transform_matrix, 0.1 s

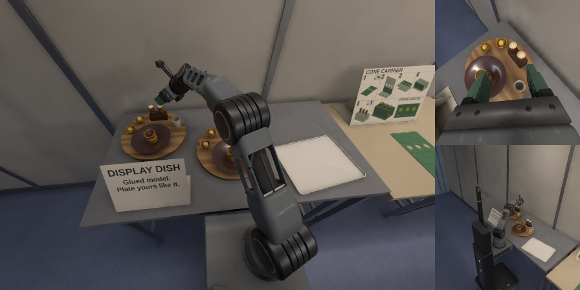R 644 349 218, 35 68 -64, 89 -46 -1, 67. Base. Head -4 52. Camera 15 161 650, 61 -5 -79, -8 -100 0
matrix: 0.298 0.888 0.349 0.644 0.567 -0.459 0.684 0.349 0.768 -0.006 -0.641 0.218; gripper: 0.067
base: 0.000 0.000 0.000
head: -0.077 0.906

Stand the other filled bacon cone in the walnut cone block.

matrix: 0.337 0.892 0.301 0.594 0.655 -0.452 0.605 0.344 0.676 -0.007 -0.737 0.224; gripper: 0.094
